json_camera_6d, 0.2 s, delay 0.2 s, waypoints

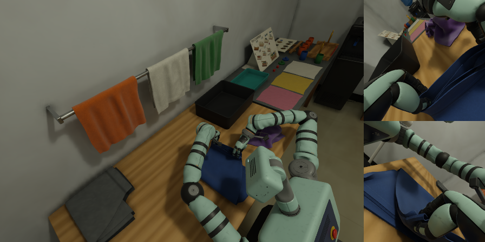R 291 183 953, -11 82 56, -79 27 -55, 3, tips 11 26 104, 18 40 105, 4 43 107. L 189 124 1026, 8 74 67, -54 60 -59, 0, tips 9 -36 103, 17 -45 105, 4 -49 104. Base. Camera 1644, -9 -73 -68
{"right": {"position": [0.291, 0.183, 0.953], "rotation": [0.607, 0.497, -0.619, -0.787, 0.273, -0.553], "gripper": 0.003, "thumb": [0.011, 0.026, 0.104], "index": [0.018, 0.040, 0.105], "middle": [0.004, 0.043, 0.107]}, "left": {"position": [0.189, 0.124, 1.026], "rotation": [0.839, 0.312, -0.447, -0.539, 0.600, -0.592], "gripper": 0.000, "thumb": [0.009, -0.036, 0.103], "index": [0.017, -0.045, 0.105], "middle": [0.004, -0.049, 0.104]}, "base": [0.000, 0.000, 0.000]}

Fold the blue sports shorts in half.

{"right": {"position": [0.306, 0.186, 0.974], "rotation": [0.607, 0.497, -0.620, -0.788, 0.277, -0.550], "gripper": 0.000, "thumb": [0.017, 0.058, 0.089], "index": [0.014, 0.019, 0.093], "middle": [0.004, 0.029, 0.099]}, "left": {"position": [0.204, 0.127, 1.049], "rotation": [0.839, 0.312, -0.446, -0.538, 0.601, -0.591], "gripper": 0.000, "thumb": [0.017, -0.062, 0.089], "index": [0.016, -0.027, 0.096], "middle": [0.004, -0.041, 0.101]}, "base": [0.001, 0.000, 0.000]}
